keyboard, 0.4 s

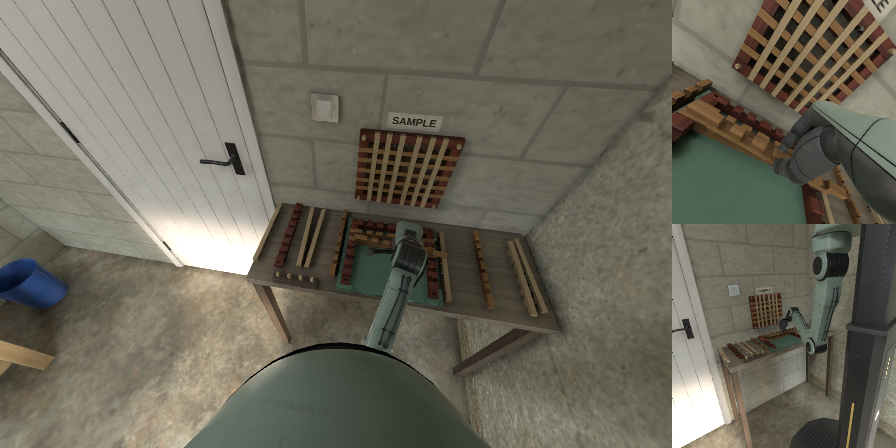R 220 709 518, 9 96 26, 32 -28 91, 2, tips 19 42 149, 22 72 151, 8 54 76, -13 51 68. Base. Head 1 49. Camera 796, 0 76 66, 100 0 0

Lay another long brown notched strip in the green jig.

> a18 f10 w2 i1 q5 x2 thumb 2 0 0 index 0 -1 -1 ring 0 1 -1
